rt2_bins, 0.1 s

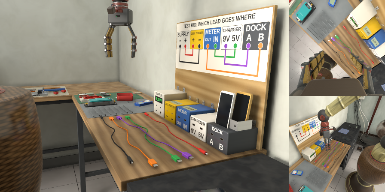R 566 -109 301, -1 0 -100, 26 -96 0, 95. Base. Camera -234 -738 328, 83 53 -20, 54 -84 0

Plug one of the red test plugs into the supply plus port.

0 140 124 112 128 128 144 148 128 128 128
